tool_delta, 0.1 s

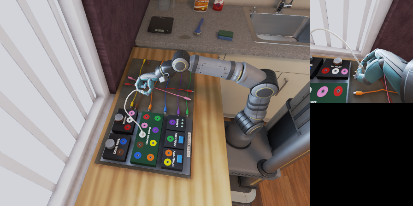R -59 584 502, -31 86 -40, -82 -3 57, 1, tips 15 29 90, 16 46 91, 5 38 53. Base. Camera 1623, 0 79 61, 100 1 0

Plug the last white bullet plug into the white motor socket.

R523503533499525502499t502512494i502487492m500499500 B500500500
